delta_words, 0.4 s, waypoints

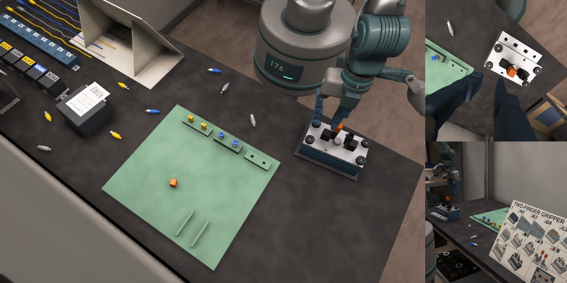R 291 626 403, -2 99 -11, 96 0 -27, 27. Base. Camera 810, -1 87 49, 100 1 0

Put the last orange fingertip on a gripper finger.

R left 110 down 24 near 23 tipaway 3 ccw 24 tipleft 2 B500500500
